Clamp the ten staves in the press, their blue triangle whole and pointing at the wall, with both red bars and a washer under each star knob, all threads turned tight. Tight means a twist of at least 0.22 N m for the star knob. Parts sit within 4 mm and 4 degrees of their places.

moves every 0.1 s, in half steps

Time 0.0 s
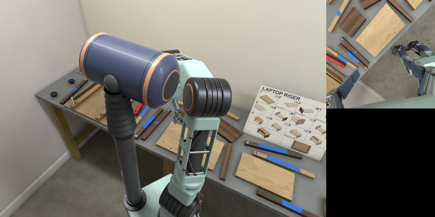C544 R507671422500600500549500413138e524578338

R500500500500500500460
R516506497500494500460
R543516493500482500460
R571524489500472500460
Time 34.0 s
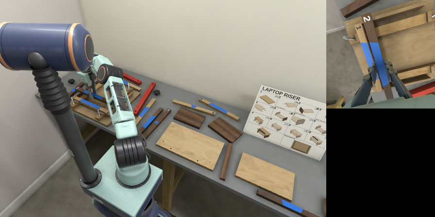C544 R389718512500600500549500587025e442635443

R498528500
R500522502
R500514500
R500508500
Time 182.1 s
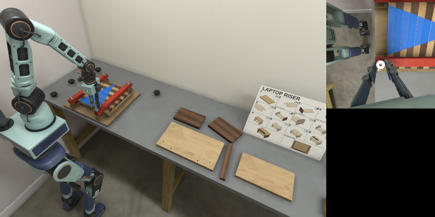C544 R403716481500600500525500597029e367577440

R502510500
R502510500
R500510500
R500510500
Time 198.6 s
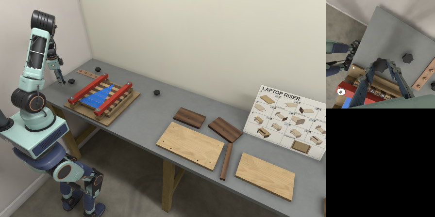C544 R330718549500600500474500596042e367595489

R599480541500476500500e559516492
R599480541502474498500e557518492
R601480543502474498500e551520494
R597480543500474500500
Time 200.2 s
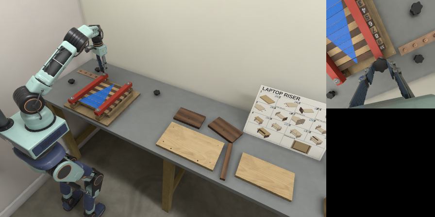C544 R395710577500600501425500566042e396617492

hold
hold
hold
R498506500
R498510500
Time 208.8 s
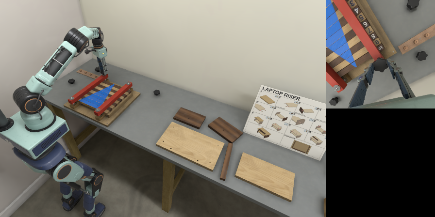C544 R394714577500600500432500573043e395618493

hold
hold
R500500500500530500500
R500500500500576500500
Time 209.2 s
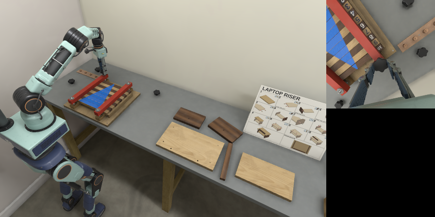C544 R394714577500600500439500579042e394617494

R500500500500606500490
R500500500500616500500
R500500498502616500500
R498500498502616498500e478484502
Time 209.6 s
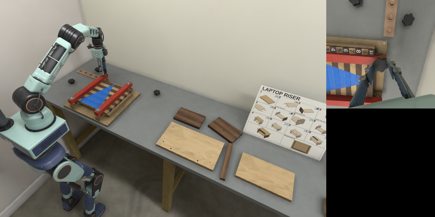C544 R394714577500600500528500596042e389614495

R498500500500614498500
R498500500502616498500
R500500500502616498500
R500500500500614498500
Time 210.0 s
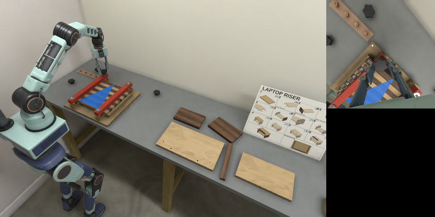C544 R394714577499600500592501540042e384611496

R500500500500616498500
R500500500500614498500
R500500500500616498500
R500498500500616498500
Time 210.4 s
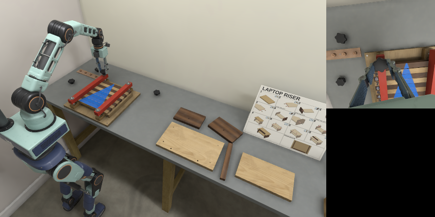C544 R394714577499600500590501455042e377609498

R500498500500616498500
R500498500500614498500
R500498500498616498500
R500498500498616498500
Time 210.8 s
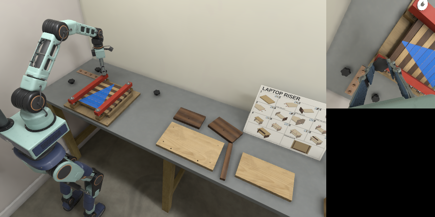C544 R394714577499600501524501403042e371608500

R500498500498614498500e475498510
R500498500498616498500
R500498498498618498500
R500498498498616498500
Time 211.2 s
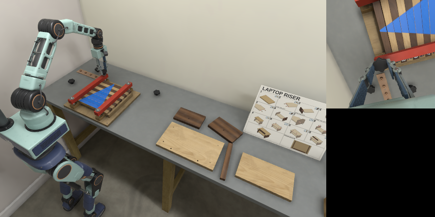C544 R394714577499600501441500420042e365608502

R500498498498616498500
R500498498498614498500
R500498498498584500500
R500498498498538500500
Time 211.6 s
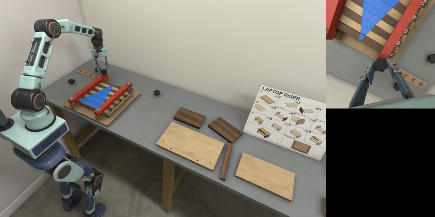C544 R394715577500600501403500476042e359608505

hold
hold
R500498498498500500515
hold
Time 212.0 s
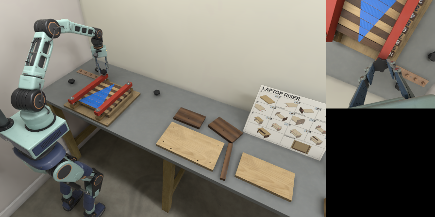C544 R394714577500600501402500478045e359609505

hold
hold
R498502500500488500500
R498500500500446500500
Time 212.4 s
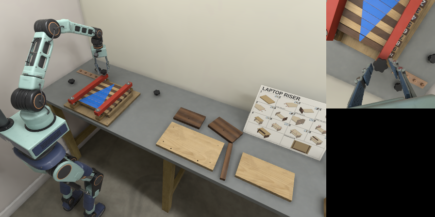C544 R394714577500600500405500470057e359609505

R500500500500404500500
R502500500498388500500
R500500500498384500500
R500500500500384502500
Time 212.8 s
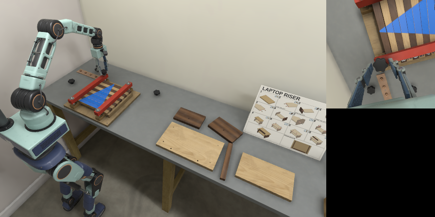C544 R394714577500600500459500409057e364608503

R500500498500386502500
R502500498500386500500e535500486
R500500500500386500500
R502500500500386502500
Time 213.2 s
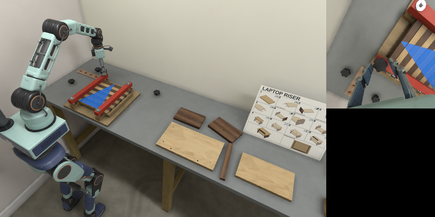C544 R394714577500600500544500410057e371608500

R500500500498384502500
R500502500498386500500
R500502500500384500500
R500500498500386500500
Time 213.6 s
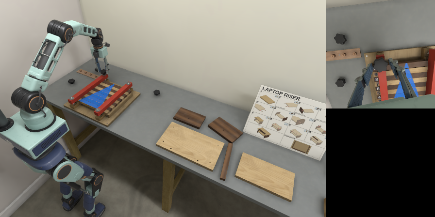C544 R394714577500600500597500476057e377609498

R500498500500384500500
R500500502498386502500
R502500500498386502500
R500502500500384500500
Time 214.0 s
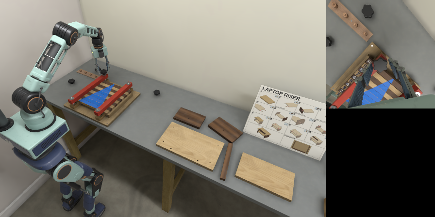C544 R394714577500600500581500559057e383611497

R500500500500384500500e533512488
R500500500500386500500
R502502502500386502500
R500500500498386502500
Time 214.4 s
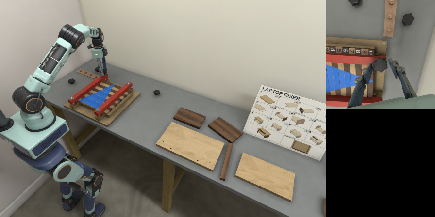C544 R394714577500600500507500600057e390614495

R498500500500384500500
R498500500500386500500
R498500500500396500500
R500500502500440500500
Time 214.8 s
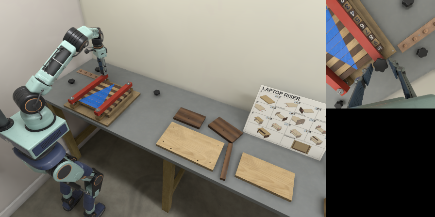C544 R394714577500600500435500576057e394617494

R500500500500480500500
R500500500
hold
R500502500500500500478
hold
